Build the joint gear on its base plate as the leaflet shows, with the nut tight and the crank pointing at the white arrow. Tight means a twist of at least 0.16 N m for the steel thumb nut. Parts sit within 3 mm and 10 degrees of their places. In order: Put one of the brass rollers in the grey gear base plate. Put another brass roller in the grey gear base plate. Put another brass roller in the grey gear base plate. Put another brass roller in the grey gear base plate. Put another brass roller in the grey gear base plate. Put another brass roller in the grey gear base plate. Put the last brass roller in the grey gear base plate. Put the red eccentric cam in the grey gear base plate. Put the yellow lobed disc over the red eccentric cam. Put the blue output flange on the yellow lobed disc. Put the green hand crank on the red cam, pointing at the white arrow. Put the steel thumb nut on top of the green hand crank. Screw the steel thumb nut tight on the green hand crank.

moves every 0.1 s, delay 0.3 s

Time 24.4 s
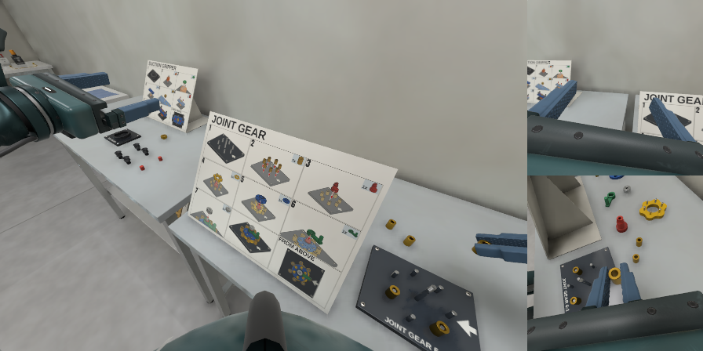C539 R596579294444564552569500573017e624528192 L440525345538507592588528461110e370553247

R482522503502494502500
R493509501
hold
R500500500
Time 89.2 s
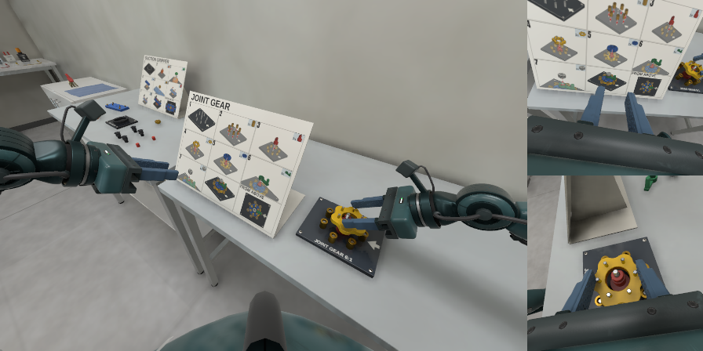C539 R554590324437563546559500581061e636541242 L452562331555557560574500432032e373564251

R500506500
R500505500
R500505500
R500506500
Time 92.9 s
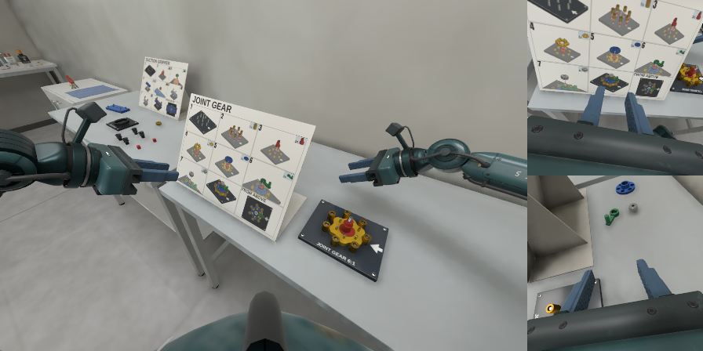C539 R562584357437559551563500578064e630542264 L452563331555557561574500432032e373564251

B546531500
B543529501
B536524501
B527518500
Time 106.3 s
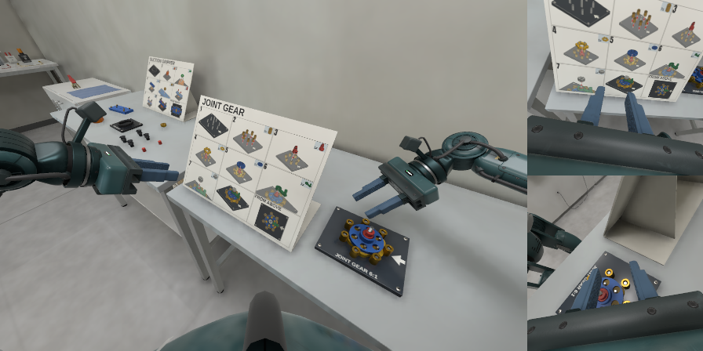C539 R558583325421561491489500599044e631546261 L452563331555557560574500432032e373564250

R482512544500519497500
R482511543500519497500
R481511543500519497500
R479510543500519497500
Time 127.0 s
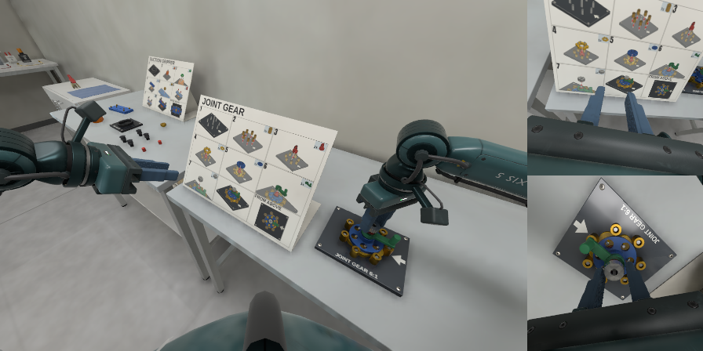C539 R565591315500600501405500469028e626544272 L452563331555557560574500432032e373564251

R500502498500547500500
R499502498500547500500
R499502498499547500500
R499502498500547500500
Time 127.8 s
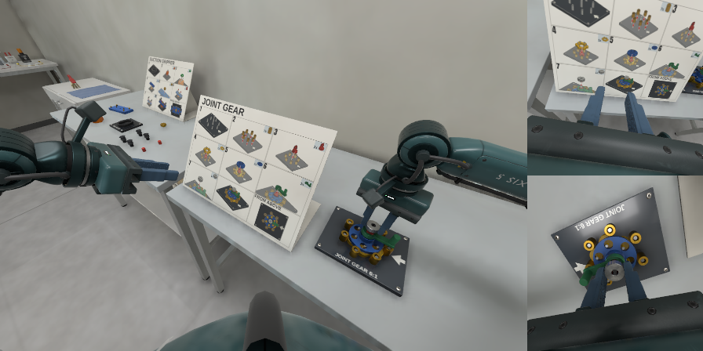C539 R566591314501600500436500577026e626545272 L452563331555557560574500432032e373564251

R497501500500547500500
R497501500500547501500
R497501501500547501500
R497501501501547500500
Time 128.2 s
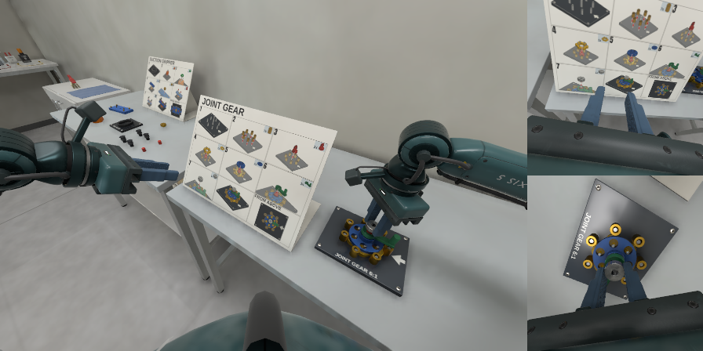C539 R566591314501600500502500600026e626546272 L452563331555557560574500432032e373564251

R497501501501547500500
R498501502501547500500
R498501502501547500500
R498501503501548500500
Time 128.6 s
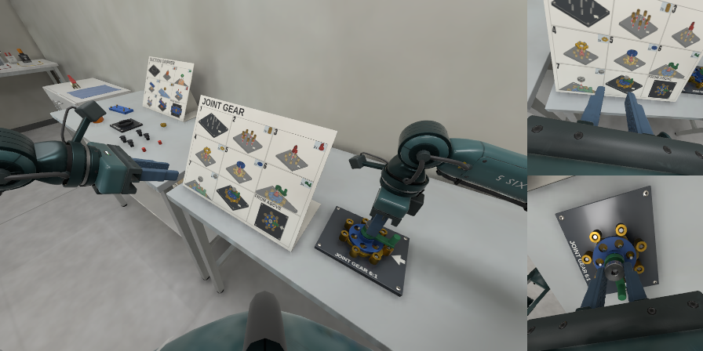C539 R566592314500600499567500574026e626546272 L452563331555557561574500432032e373564251

R499501503501548500500
R499500503501547500500
R500500503501547499500
R500500503501548499500
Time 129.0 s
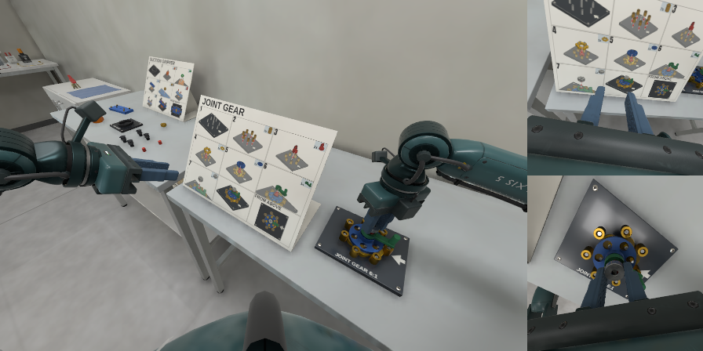C539 R565592314500600499599500512026e626547272 L452563331555557561574500432032e373564251

R500501503501548499500
R501501503501547499500
R501501502501547499500
R502501502501548499500
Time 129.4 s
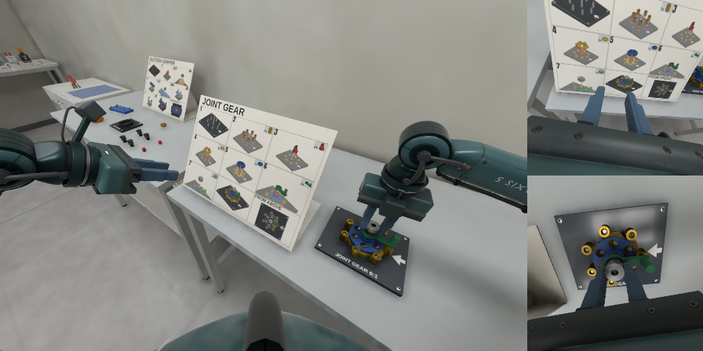C539 R565592314499600499583500444026e626548271 L452563331555557561574500432032e373564251

R502501502500548499500
R502501501500547499500
R502501501500543499500
R502501500500526499500
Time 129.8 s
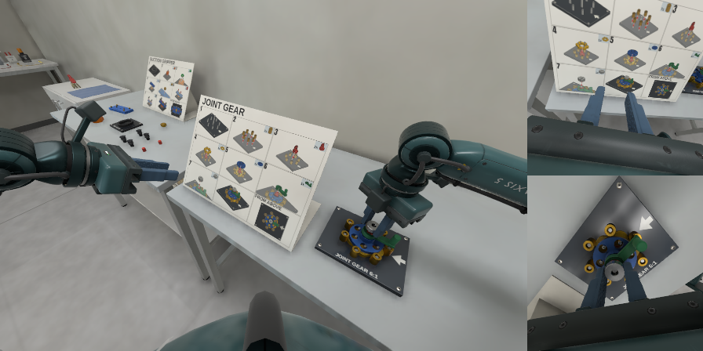C539 R565592314499600500535501406026e626549271 L452563331555557561574500432032e373564251

hold
hold
R500500500500500500500
hold
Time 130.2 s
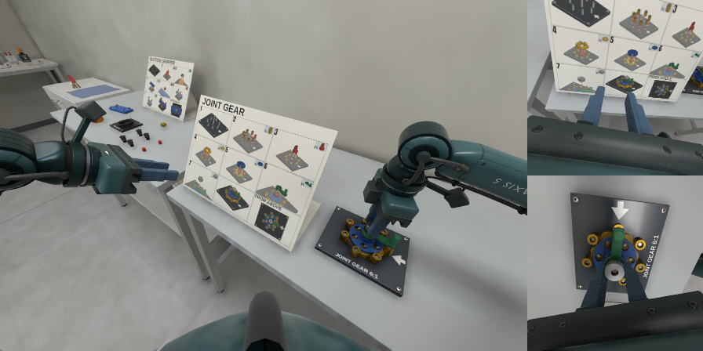C539 R565592314499600501470500405026e626549271 L452563331555557560574500432032e373564251

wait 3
R502501500500478499514
R502501500500454499507
R502501500500446499500
R500501500501446499500
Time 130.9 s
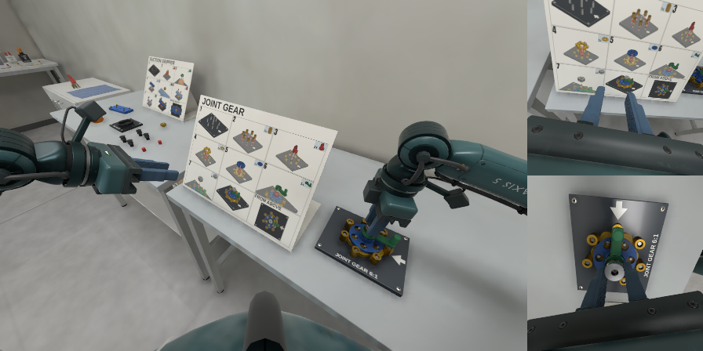C539 R565592314499600501473500404026e626549272 L452563331555557560574500432032e373564251

R500500500501446500500
R500500500500446500500
R500500500500446500500
R500500500500446500500e500496500
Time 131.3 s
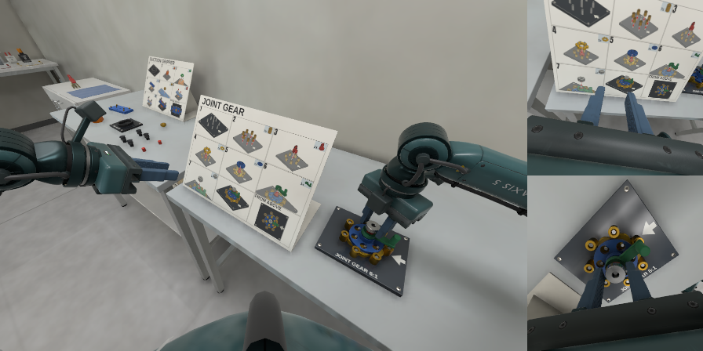C539 R565592314500600501552501415033e626550271 L452563331555557560574500432032e373564251

R500500500501446500500
R500500500501446500500
R500500499500445500500
R500500500500445500500
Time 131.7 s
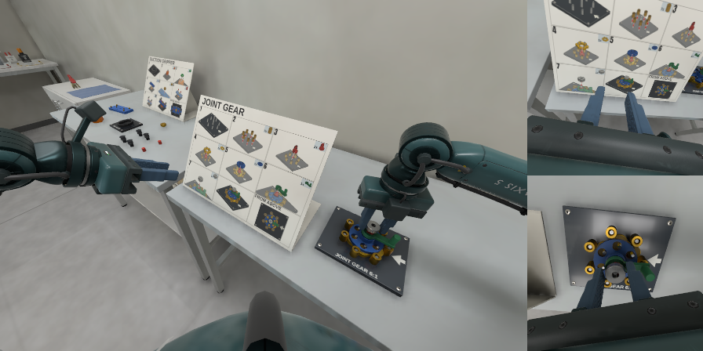C539 R565592314499600501598501481033e626549271 L452563331555557560574500432032e373564251

R500500500501446500500
R500500500501446500500
R500500500500446499500
R500500500500446499500e500497501
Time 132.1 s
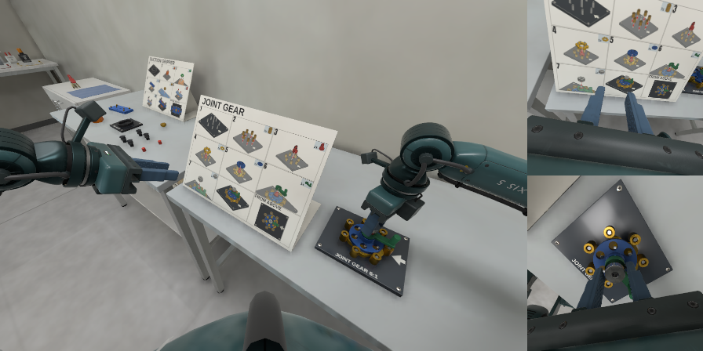C539 R565592314498600501580501560033e626549270 L452563331555557560574500432032e373564251

R500500500500446500500
R500500499500446500500
R500501499500446500500
R500501500500446500500
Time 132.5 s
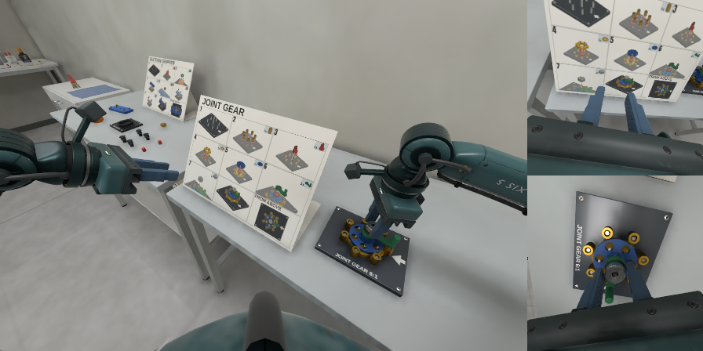C539 R565592314498600501510499600033e626549271 L452563331555557560574500432032e373564250

R501500500500446500500
R501500500500445500500
R500500500501446500500e499497501
R500500500501446500500
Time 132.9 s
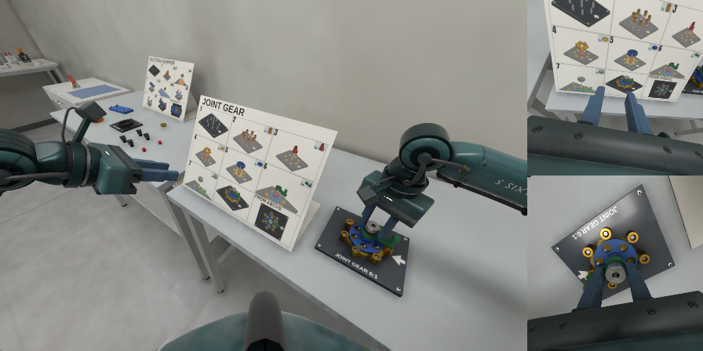C539 R565592314498600500433499574033e626549271 L452563331555557560574500432032e373564250

R500500500500446500500
R500500500500449500500
R500500500500469500500
R501500499500490499500
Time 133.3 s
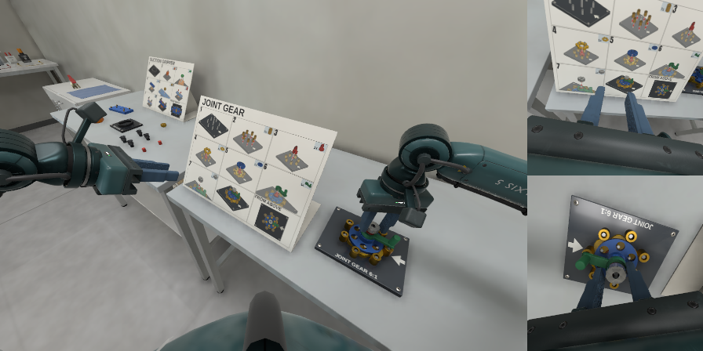C539 R565593314499600500400499500033e626548271 L452563331555557560574500432032e373564250

hold
R500500500500500500500
hold
R500500500500504500467
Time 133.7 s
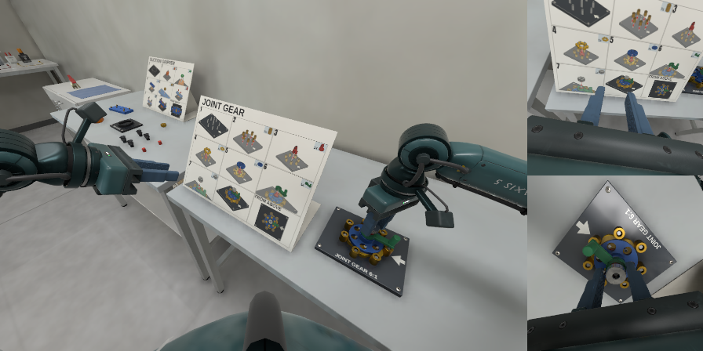C539 R566593314500600499407500463033e626549271 L452563331555557560574500432032e373564250

R500500500500523500500
R500500500500544500500
R501500501500553500500
R501500501500554500500e500497500
R501500501500555500500
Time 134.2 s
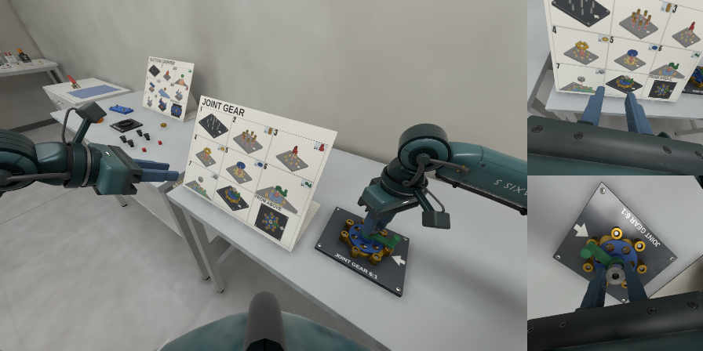C539 R565593314499600499403499477027e626549271 L452563331555557560574500432032e373564250

R501500501500555500500
R502500501500555500500
R502500501500555500500
R502500500500555500500
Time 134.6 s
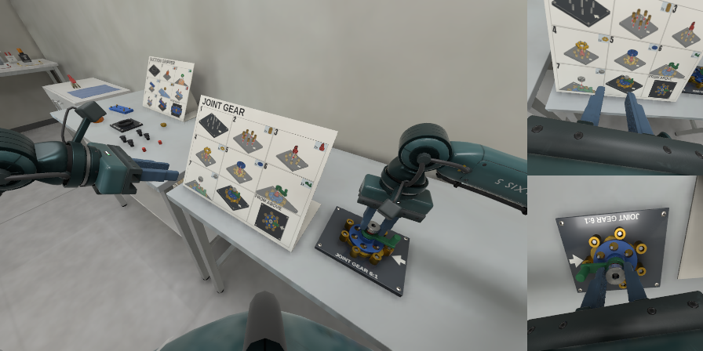C539 R565592314499600500417499556027e626548271 L453563331555557560574500432032e373564251

R503500500500554500500
R503500500500554500500e502496498
R503500499500555500500
R503500499499555500500
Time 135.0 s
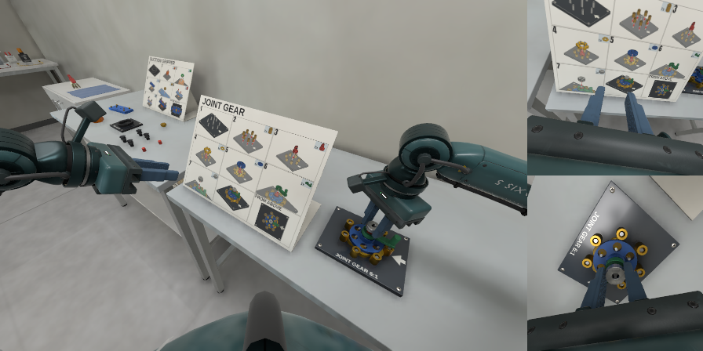C539 R565592314498600501485499599027e626549271 L452563331555557560574500432032e373564250

R503500499499555500500
R503500498499555500500
R502499498499555500500
R502499498499554500500
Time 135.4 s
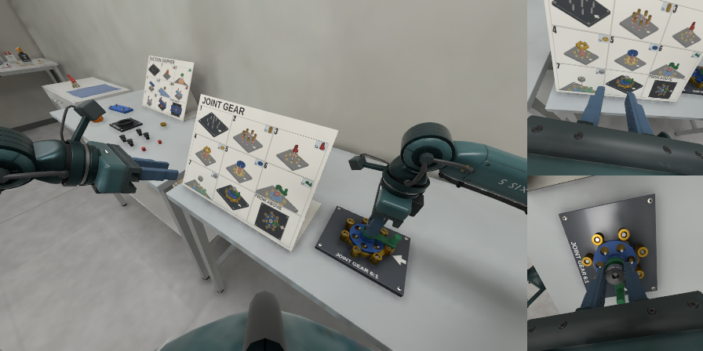C540 R565592314498600502563500578027e627548270 L453562331556557560574500432032e373564251

R502499497499554500500
R501499497498555501500
R501499497498554501500e499497501
R501499497499554501500
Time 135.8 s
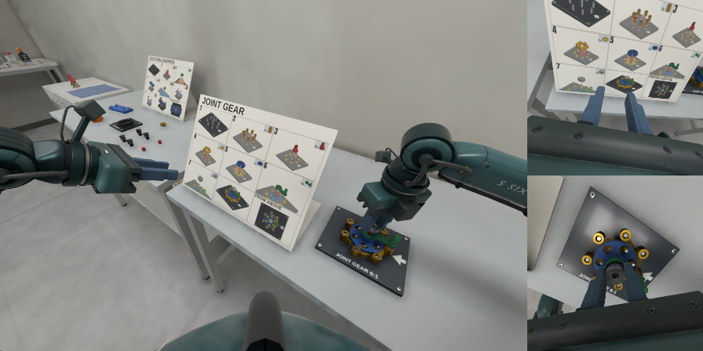C540 R565592314499600503600501506026e627549270 L452562331555557560574500432032e373564251

R500499498499555501500
R500499498499555501500
R500499498499554501500
R500499498499554500500
